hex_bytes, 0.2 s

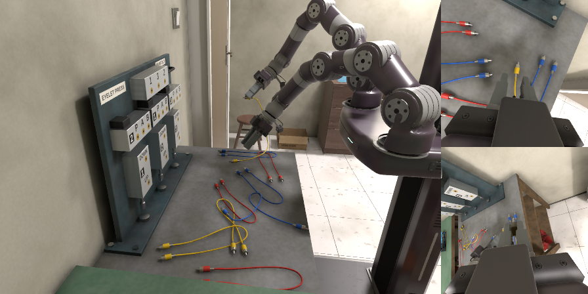R 131 364 1347, -69 66 -29, 13 51 85, 12. L 106 507 1120, -61 78 -14, -21 2 98, 27. Base. Camera 592, 0 42 91, 100 0 0

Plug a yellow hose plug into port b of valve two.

800800800800800800FFF82E8578A18078227EBB60800800800
